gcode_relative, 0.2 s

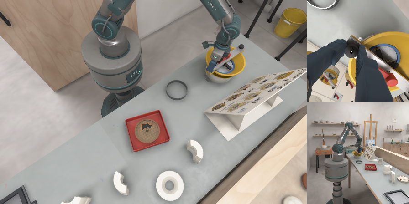R 543 194 147, -1 0 -100, -8 100 0, 26. Base. Camera 640 -478 928, -26 36 -90, 82 58 0

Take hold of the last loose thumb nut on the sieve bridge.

G91 G1 X6.0 Y-0.9 Z0.0 A-0.1 B0.0 C-25.9 S0.4
